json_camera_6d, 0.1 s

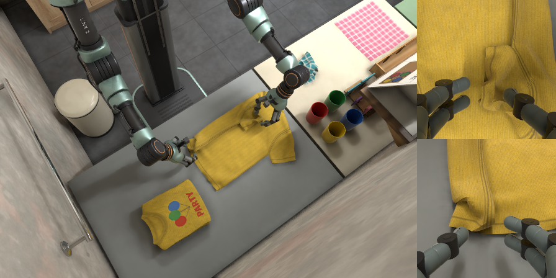R -79 46 1199, 44 1 90, 53 80 -27, 40, tips 0 -29 145, 12 28 147, -12 28 146. L 212 -88 1246, -40 54 75, -56 -78 27, 37, tips 0 28 146, 12 -26 147, -12 -26 147. Base. Camera 1197, 1 -33 -94
{"right": {"position": [-0.079, 0.046, 1.199], "rotation": [0.726, -0.596, -0.344, 0.531, 0.803, -0.271], "gripper": 0.040, "thumb": [0.000, -0.029, 0.145], "index": [0.012, 0.028, 0.147], "middle": [-0.012, 0.028, 0.146]}, "left": {"position": [0.212, -0.088, 1.246], "rotation": [-0.727, 0.314, -0.611, -0.562, -0.783, 0.266], "gripper": 0.037, "thumb": [0.000, 0.028, 0.146], "index": [0.012, -0.026, 0.147], "middle": [-0.012, -0.026, 0.147]}, "base": [0.000, 0.000, 0.000]}

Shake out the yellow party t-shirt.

{"right": {"position": [-0.074, 0.050, 1.181], "rotation": [0.743, -0.600, -0.295, 0.538, 0.799, -0.270], "gripper": 0.040, "thumb": [0.000, -0.029, 0.145], "index": [0.012, 0.028, 0.147], "middle": [-0.012, 0.028, 0.146]}, "left": {"position": [0.220, -0.087, 1.228], "rotation": [-0.757, 0.344, -0.555, -0.554, -0.789, 0.267], "gripper": 0.040, "thumb": [0.000, 0.029, 0.146], "index": [0.012, -0.028, 0.147], "middle": [-0.012, -0.028, 0.146]}, "base": [0.000, 0.000, 0.000]}
